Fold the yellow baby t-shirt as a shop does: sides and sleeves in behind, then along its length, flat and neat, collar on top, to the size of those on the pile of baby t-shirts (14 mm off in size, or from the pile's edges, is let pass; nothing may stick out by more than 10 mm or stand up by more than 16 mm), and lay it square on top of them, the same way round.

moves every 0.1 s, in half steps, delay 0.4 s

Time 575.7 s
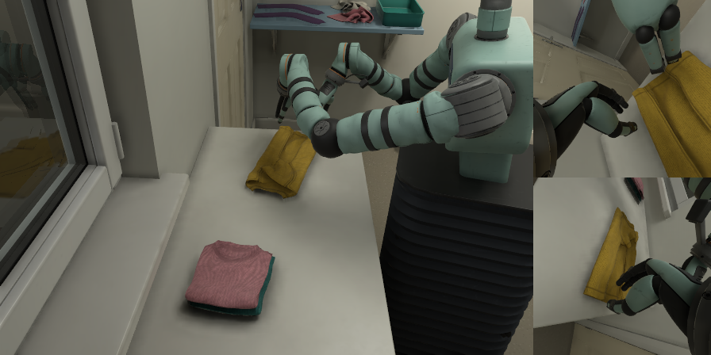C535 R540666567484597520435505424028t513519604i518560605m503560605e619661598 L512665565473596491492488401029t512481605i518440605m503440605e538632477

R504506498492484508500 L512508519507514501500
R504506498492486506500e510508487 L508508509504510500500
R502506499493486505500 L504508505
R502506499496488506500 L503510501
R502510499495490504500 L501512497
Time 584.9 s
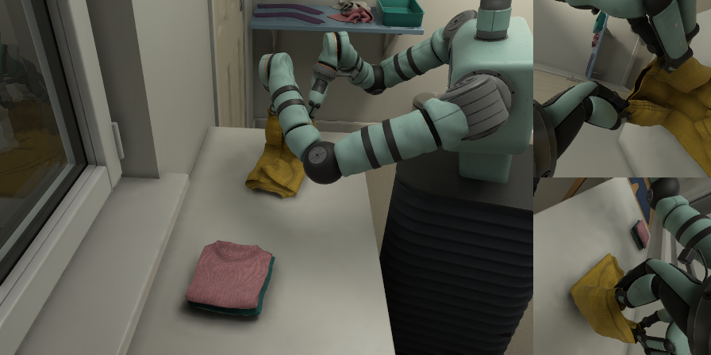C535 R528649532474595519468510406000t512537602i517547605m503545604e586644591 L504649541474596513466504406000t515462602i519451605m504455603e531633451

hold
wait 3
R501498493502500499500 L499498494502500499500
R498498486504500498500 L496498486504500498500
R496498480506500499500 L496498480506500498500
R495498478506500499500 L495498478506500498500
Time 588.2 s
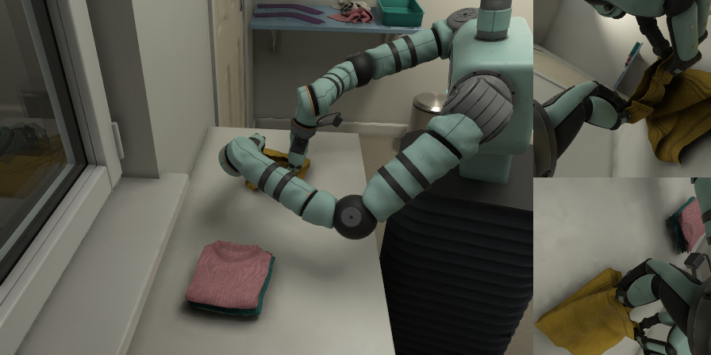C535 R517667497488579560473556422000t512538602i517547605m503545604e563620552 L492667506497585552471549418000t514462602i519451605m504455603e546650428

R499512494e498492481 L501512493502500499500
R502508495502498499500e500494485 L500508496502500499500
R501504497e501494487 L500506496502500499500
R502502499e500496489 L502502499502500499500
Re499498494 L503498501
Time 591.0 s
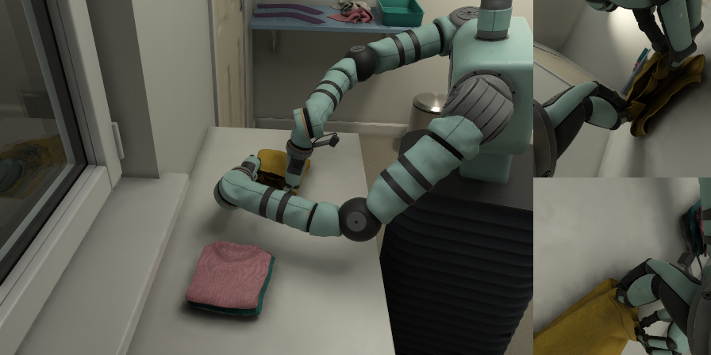C535 R516676493490577563474559424000t512538602i517547605m503545604e562613544 L491676502500579561472559424000t514462602i519451605m504455603e548653430

R503498497496498502500t501490502i501505500m500507501e497492499 L501498497t499511502i499497500m499492502
R503496501494500502500t501488502i501506500m500508501e496492506 Lt499513503i500495501m500492502
Rt500488502i500507501e496492506 Lt499512502i500494501m500494501
R502494504496500500500t500494501i500503501 Lt500506501i500497500
R503494501494500501500e496492506 Lt500502500i500499500
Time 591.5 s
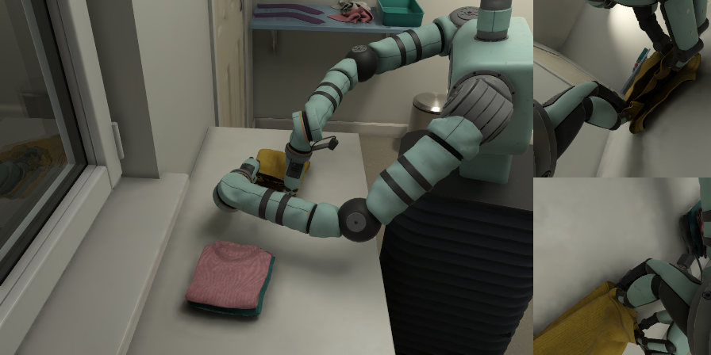C535 R515677491489578562474558423000t513535603i517548605m504548604e563612542 L490677501500579561472559424000t513465602i517452604m503452604e548652430

R503494497494500502500e498488501 L501496497
R500494496496500502500e500490496 L501494493
R500494491494500502500 L500494491
R500494491493500503500 L500494489
R499492492490500502500 L498492490
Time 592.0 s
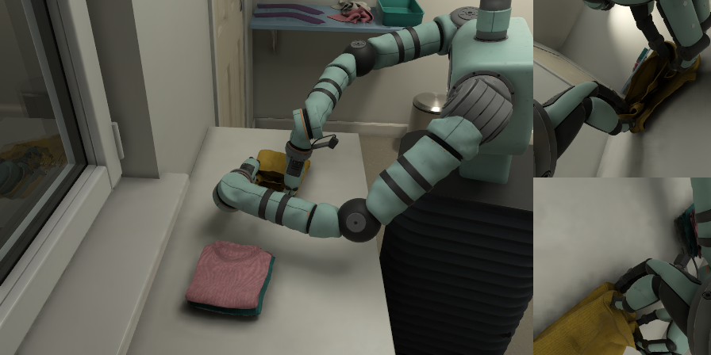C535 R515677491489580558473554420017t513525605i518554606m504554605e561609544 L490677501500579561472559424017t513475604i518446605m503446605e548653430

R498490490490500502500 L498492490
R500488489491500504500 L499492487
R500488489491500504500 L499490487
hold
hold
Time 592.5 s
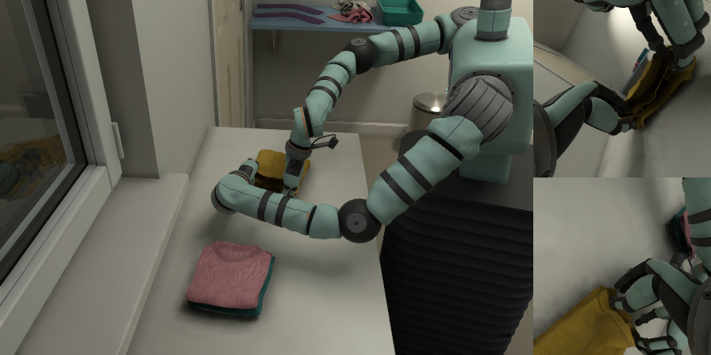C535 R514676487487584553472548417017t513524605i518553606m504554605e561608545 L489676498500579561472559424017t513475604i518446605m503446605e548652429

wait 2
R503496501
Ri500501500
R503494501498500501500 L501494497
R503492503494500501500m500501500 L499492494496500502500
R504492505492502501500t500499500 L501490493494500502500
R505492507492502501500e496492517 L503488497494500502500t500501500i500499500m500499500
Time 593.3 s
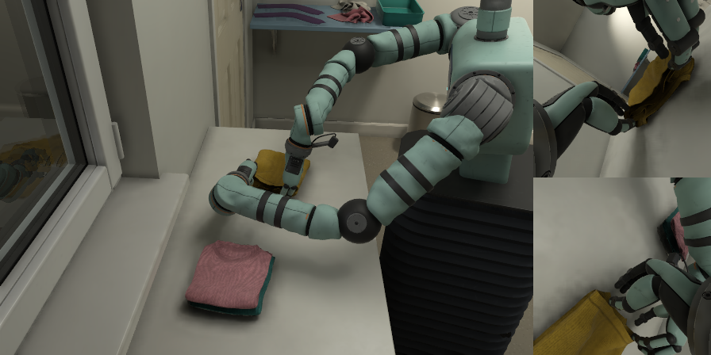C535 R513674486486586549471544415017t513524605i518554606m504554605e561608545 L489676496500579561472559424017t513475604i518446605m503446605e547651428

R504492505492500501500i500501500m500501500e496490517 L502486499493500503500
R504494505490500502500e497498519 L503484501491500504500
R503494507490500502500t500499500i500501500m500501500 L503482503486500504500t500502500i500499500m500499500
R503494507488500503500 L505480507483500505500m500499500
R505496507488500503500t500499500i500501500m500501500 L506482508483500505500t500502500i500498500m500498500
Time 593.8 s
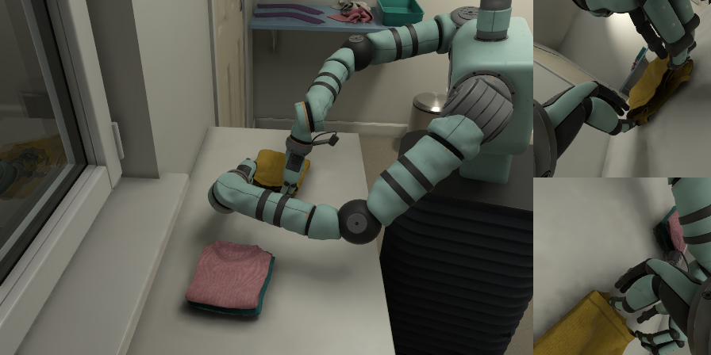C535 R514673486485588544470539413018t513524605i518554606m503555605e560606550 L488674494499581558472555422017t513475604i518446605m503446605e547650426

R505494507488500503500 L504484509483500507500i500499500
R503494507488500503500t500498500i500502500m500502500 L506490508483500507500t500502500i500498500m500498500
R504496509486500504500t500499500i500501500m500501500 L505494507485500506500t500501500i500499500m500499500
R504496509486500504500t500498500i500502500m500502500 L506496508485500505500t500502500i500498500m500498500
R504496509486500504500t500499500i500500499m500501500 L507496510485500505500t500501500i500499500m500499500
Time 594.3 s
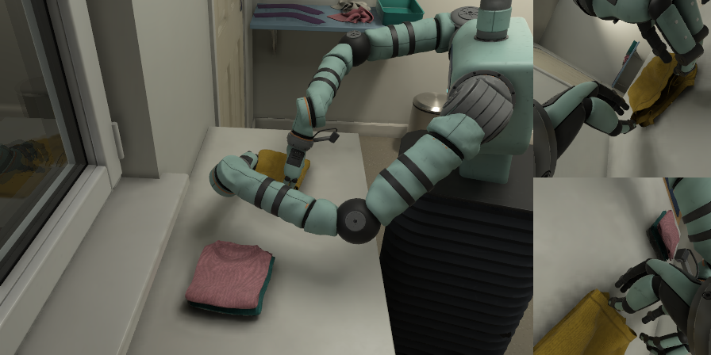C535 R514673487483592535470529409020t513523605i518556606m503556605e560607557 L488670495495589546469543415021t513477604i518444605m503444605e545647423

R504498509485500505500t500498500i500502500m500502500 L509496511485500506500t500502500i500498500m500499500
R504496509485500505500t500499500i500501500m500501500 L509496511487500506500t500501500i500499500m500499500
R505496511485500505500t500498500i500502500m500501500 L509498511486500504500t500502500i500499500
R505496511483500505500m500501500 L509500511487500506500m500499500
R503498507488500503500 L508500508491500504500
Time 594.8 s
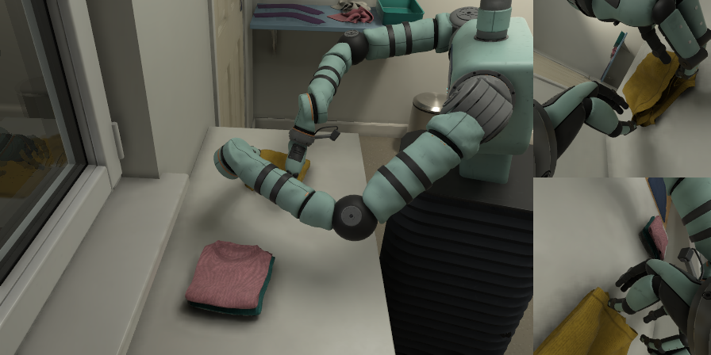C535 R514673489480595523469516406024t512521605i518557605m503558605e561610566 L489670497490594533468528410025t512479604i518442605m503442605e543645423

R503498503
hold
hold
R503502501 L503504501
R503508503 L503512503498500501500
